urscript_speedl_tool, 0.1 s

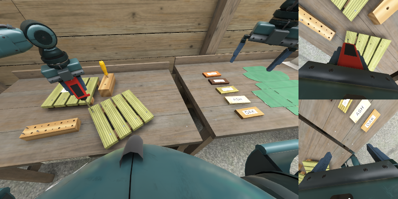R 392 186 364, -1 100 1, 84 1 -54, 110. L -312 289 327, -2 100 2, 81 1 58, 42. Base. Camera 503, 0 73 68, 100 0 0

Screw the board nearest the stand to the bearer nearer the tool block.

speedl(in_tool([0.000, 0.000, 0.000, 0.00, 0.00, 0.00]), a=5) # right
rq_move(0) # right
speedl(in_tool([-0.003, -0.003, 0.007, 0.00, 0.00, 0.00]), a=5) # left
rq_move(181) # left
set_base([0.000, 0.000, 0.00])
